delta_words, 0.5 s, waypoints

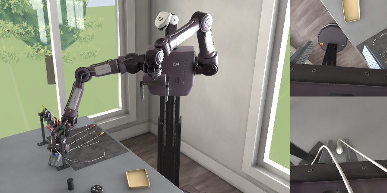R -524 1027 1568, -21 61 -77, -96 0 27, 24. L 44 604 1505, 0 100 0, -99 0 11, 110. Camera 1049, 0 37 93, 100 0 0

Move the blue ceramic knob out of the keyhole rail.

R left 9 up 23 away 144 tipaway 9 ccw 7 tipright 2 L right 0 tipaway 0
